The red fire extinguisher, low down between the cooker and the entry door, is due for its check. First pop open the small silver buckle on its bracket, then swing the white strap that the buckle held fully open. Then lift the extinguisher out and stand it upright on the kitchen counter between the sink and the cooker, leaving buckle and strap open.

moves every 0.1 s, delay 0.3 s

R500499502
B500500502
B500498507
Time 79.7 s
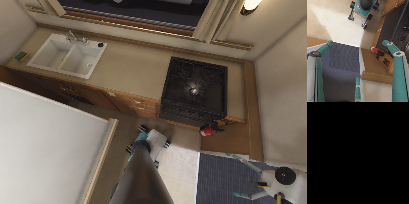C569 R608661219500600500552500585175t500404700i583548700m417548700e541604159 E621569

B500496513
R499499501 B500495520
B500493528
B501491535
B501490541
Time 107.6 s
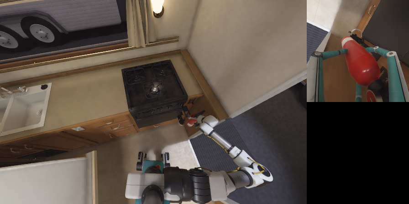C563 R602773344490592539476460588072t500456697i536513699m464526701e640684232 E502562

R462439486500476499500
R459437485500474500500
R457436485500474500500
R455437484500475500500
R453437484500476500500
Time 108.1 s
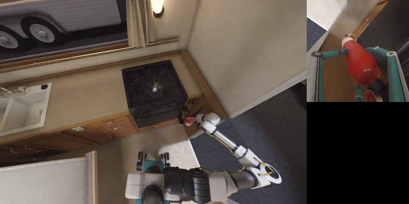C563 R591757340481592536456460580072t500456697i536513699m464525701e643675232 E502562

R452439484500476500500
R450440485500477500500e492518529
R449441485499478500500e489521538
R448441485499479500500e487519544
R447443485500480500500
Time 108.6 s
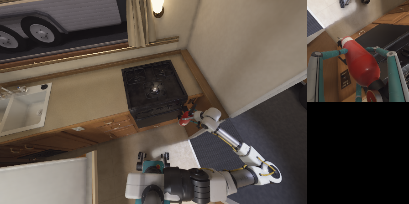C563 R571733334470592526430460559072t500456697i536513699m464525701e642676239 E502562

R446444485500481500500
R444445486500482500500
R443446486500483500500
R441447487500484500500e470493563
R441449487500485500500e470482560
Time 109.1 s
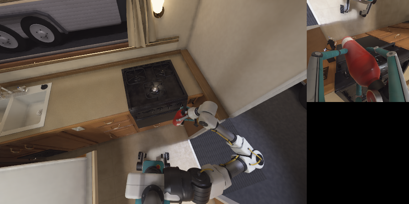C563 R551712328465592517416461538072t500456697i536513699m464525701e634684260 E502562

R440450488500486500500e470470557
R439452488500488500500e470464553
R437453489500489500500e467458551
R436455490500491500500e465456547
R435456491500492500500e458461546
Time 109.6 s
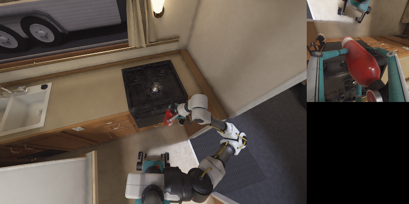C563 R528695323462592508410461520072t500456697i536513699m464525701e621677286 E502562

R434457493500493500500e452465544
R433459494e447469541
R432461496500497500500e444470537
R432463498e440471533
R431465500e440472528
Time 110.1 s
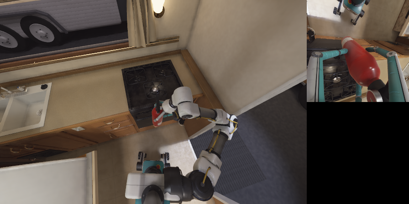C563 R506681320462592503408462510072t500456697i536513699m464526701e607664302 E502562

R430468503501501501500e439473523
R429470506501503501500e440472518
R429472509501506501500e439474514
R430475513501508500500e438474510
R430478517501510500500e439476506
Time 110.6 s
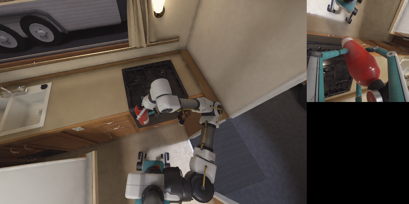C563 R480669320462593501408462508072t500456697i536513699m464526701e583652315 E502562

R431481522501512500500e441476502
R433484527501514501500e442479499
R435488531501516501500e443481496
R438493537501518501500e445484493
R442497542501519501500e445481490
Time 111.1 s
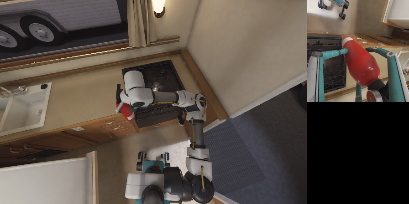C563 R450661327464593505409463520072t500456697i536513699m464525701e553639320 E502562

R447501547501520501500t500532494i447480479m550463477
R453506549501521500500
R462512549501520501500
R471517545502518501500
R482519534502513501500
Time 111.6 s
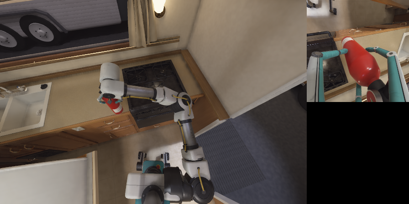C563 R429661342465593512415464539072t500456697i536513699m464525701e535634317 E502562

R491519522502509500500
R497515511
R501511504
R503506500501501501500i449478479m552466477
R503502498
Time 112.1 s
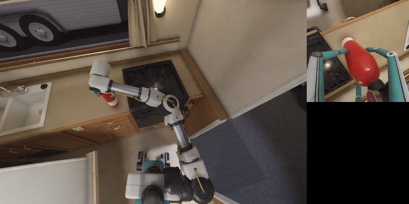C563 R417671359469593519426464557072t500456697i536514699m463525701e520636313 E502562

R503499498
hold
hold
hold
R500502498t500524496i460483487m539472486
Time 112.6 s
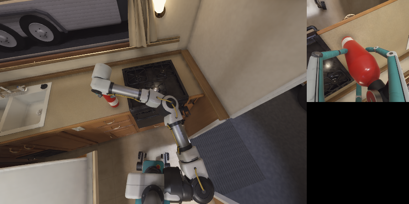C563 R417675361469593520427463558072t500456697i536513699m464526701e520638314 E502562

Rt500508499i486494497m514490497
Rt500499500i501500500m499500500
Rt500499500i501500500m499500500
Rt500498500i501501500m499500500
Rt500498500i502501500m499501500
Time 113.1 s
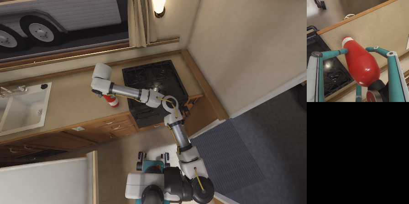C563 R416675361469593520427463558074t500456697i537514699m464527701e520639315 E502562

R499500499t500495501i505505500m496501500
Rt500488502i511511500m490502499
Rt500485502i513513500m483505498
Ri510510500m483505497
Rt500497501i505506500m487505498
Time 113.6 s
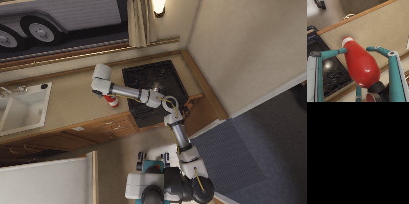C563 R416675361469593521427463557084t500450698i542518699m459528701e520639315 E502562

Rm492504498
R500498498t500498500i503503500m494504499
R504497496t500492500i507505500m491507499
R510496491t500487500i512507500m486510499
R520494483t500488500i511506500m486510499e525499507
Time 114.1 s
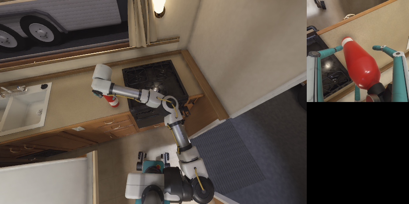C563 R416676361469593521427463558115t500438700i554530700m440532699e520639315 E502562

R529492476m496504501
R538490469t500497500m505498502
R543489465m508496502
R546489463
R547488463
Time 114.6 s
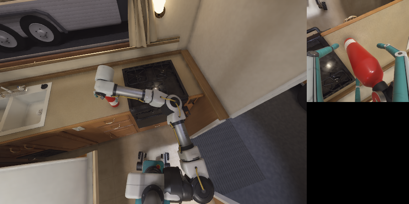C563 R423674357469593521427462557148t500422700i567539700m425543698e530639318 E502562

R545488464
R541489467e539498502
R532492473e532496500
R522494480e520498500
R512496488e510500500
